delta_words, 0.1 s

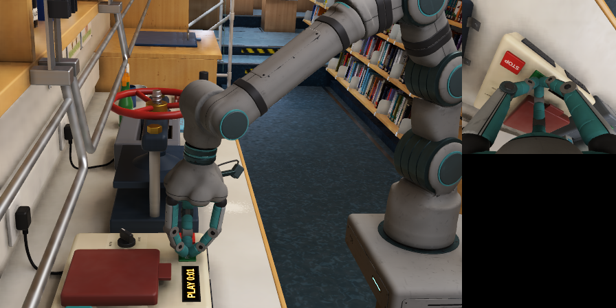R -59 570 1017, -10 100 -1, 21 1 -98, 0, tips 0 -10 180, 8 4 179, -8 5 180. Camera 663, 1 35 94, 100 -4 0

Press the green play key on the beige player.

R up 2t500504498i494497497m506497496
